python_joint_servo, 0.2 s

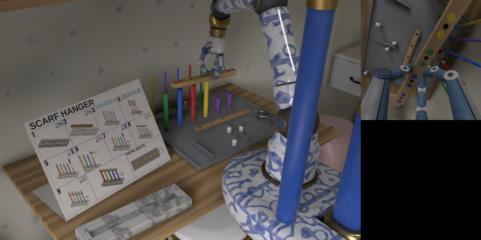R joints 17 31 0 82 5 65 -13, 572 -131 216, 7 7 -100, 99 -10 6, 18, tips 0 -26 146, 10 8 142, -10 9 143. Torso joints 586. Base. Camera -531 822 834, 70 -51 -49, -59 -81 0
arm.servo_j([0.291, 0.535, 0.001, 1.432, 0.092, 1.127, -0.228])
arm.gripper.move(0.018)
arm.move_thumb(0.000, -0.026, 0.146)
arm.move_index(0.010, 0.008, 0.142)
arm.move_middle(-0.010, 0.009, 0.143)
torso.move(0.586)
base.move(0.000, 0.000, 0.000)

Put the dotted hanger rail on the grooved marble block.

arm.servo_j([0.223, 0.440, 0.013, 1.618, 0.085, 1.051, -0.159])
arm.gripper.move(0.003)
arm.move_thumb(0.000, -0.005, 0.137)
arm.move_index(0.011, -0.005, 0.139)
arm.move_middle(-0.014, -0.004, 0.141)
